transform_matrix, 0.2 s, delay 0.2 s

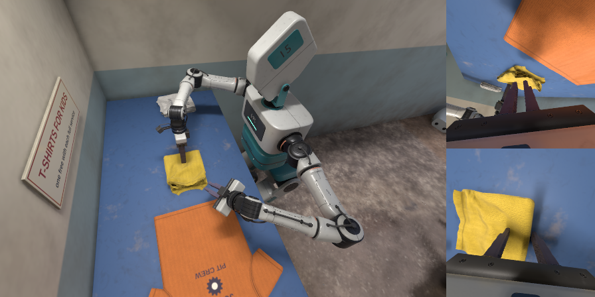R 482 -47 21, 0 13 -99, -4 -99 -13, 60. L 416 203 91, 29 -75 -59, 76 56 -34, 16. Base. Camera 564 619 858, -27 -60 -76, -94 33 8
right matrix: 0.999 -0.044 0.001 0.482 -0.044 -0.990 0.135 -0.047 -0.005 -0.135 -0.991 0.021; gripper: 0.060
left matrix: -0.585 0.757 0.291 0.416 0.351 0.560 -0.750 0.203 -0.731 -0.337 -0.594 0.091; gripper: 0.016
base: 0.000 0.000 0.000

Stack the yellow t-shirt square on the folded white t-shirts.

right matrix: 0.999 -0.044 0.001 0.483 -0.044 -0.990 0.134 -0.047 -0.005 -0.134 -0.991 0.018
left matrix: -0.586 0.757 0.290 0.416 0.352 0.559 -0.750 0.203 -0.730 -0.338 -0.594 0.091
